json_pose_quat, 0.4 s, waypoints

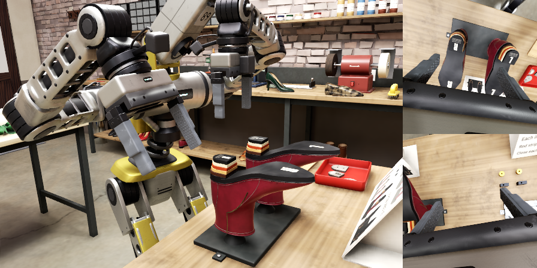R 582 -323 309, 47 20 -86, 38 -92 0, 110. L 435 -63 317, 0 0 -100, -30 95 0, 110. Base. Camera 982 -568 462, -77 58 -26, 61 79 -4
{"right": {"position": [0.582, -0.323, 0.309], "rotation": [0.052, -0.946, -0.188, -0.257], "gripper": 0.110}, "left": {"position": [0.435, -0.063, 0.317], "rotation": [0.002, -0.154, 0.988, -0.002], "gripper": 0.110}, "base": [0.000, 0.000, 0.000]}

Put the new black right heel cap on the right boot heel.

{"left": {"position": [0.434, -0.060, 0.318], "rotation": [0.001, -0.154, 0.988, 0.000]}}
